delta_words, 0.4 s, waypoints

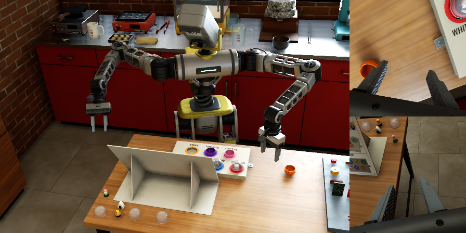R -419 1026 1489, 1 75 -67, -100 0 -3, 44. L 345 1112 1350, 0 100 1, -58 -1 81, 69. Base. Camera 2034, -4 55 84, 100 7 0

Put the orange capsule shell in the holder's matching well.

R right 0 L right 85 down 16 near 35 tipaway 0 B500500500
